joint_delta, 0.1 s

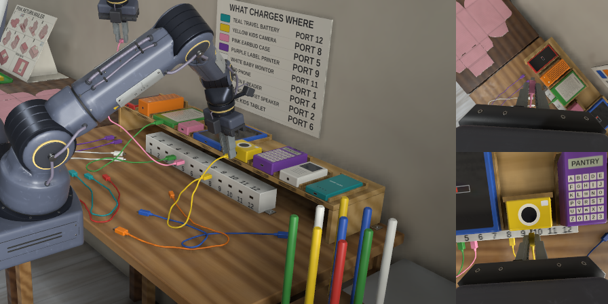R joints 6 51 24 81 -55 52 42, 605 -138 125, 25 0 -97, -1 -100 0, 11. L joints -10 26 -16 70 -29 67 46, 581 352 342, 27 26 -93, 70 -71 0, 13. Torso joints 539. Base. Camera -403 -1260 696, 62 70 -35, 76 -65 5

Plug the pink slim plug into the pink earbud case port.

R498517500467502507484489 L501503500497501501499487 B500500500
